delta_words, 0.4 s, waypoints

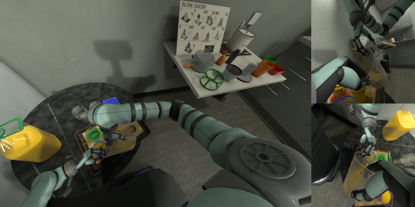R -81 525 122, 63 77 -9, -78 63 -3, 46, tips 13 13 105, 18 71 106, 3 72 106. L -158 611 67, 80 58 16, -20 50 -84, 0, tips 12 -34 104, 17 -44 105, 3 -46 104. Base. Head -29 39. Camera 1172, 14 83 55, 99 -17 0

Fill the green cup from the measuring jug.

R left 1 up 1 tipaway 0 close 15t503527493i500490499m500485497 L right 1 tipaway 0t505471484i499518491m501508496 B500500500 E501500
